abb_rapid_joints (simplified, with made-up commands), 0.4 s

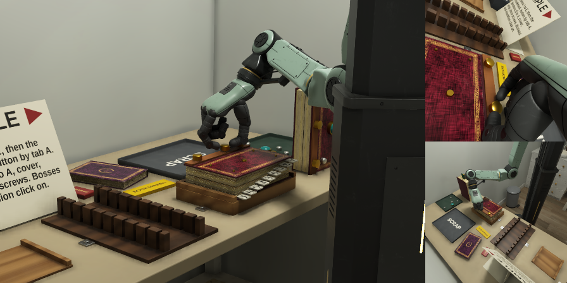R joints -24 8 95 37 -99 -80, 417 285 92, 0 0 -100, -36 93 0, 11, tips 22 35 128, 23 78 130, 8 53 89, -13 48 79. Torso joints 764. Base. Camera -1185 339 535, 97 -2 -26, -1 -100 1
MoveAbsJ [-23.9,8.2,94.8,37.5,-98.7,-80.1], v10, fine, tool0;
g_MoveTo 11.2;
Set_thumb [22.4,35.0,128.4];
Set_index [23.3,78.0,130.3];
Set_middle [8.3,52.7,89.0];
Set_ring [-13.3,48.0,79.3];
Set_torso [764.2];
Set_base [0.0,0.0,0.0];

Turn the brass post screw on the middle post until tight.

MoveAbsJ [-23.9,8.3,94.7,37.5,-98.6,-80.1], v10, fine, tool0;
g_MoveTo 4.1;
Set_thumb [22.4,40.0,128.4];
Set_index [24.3,73.0,130.3];
Set_middle [8.2,52.9,88.4];
Set_ring [-13.3,48.0,79.4];
Set_base [0.3,0.0,0.0];
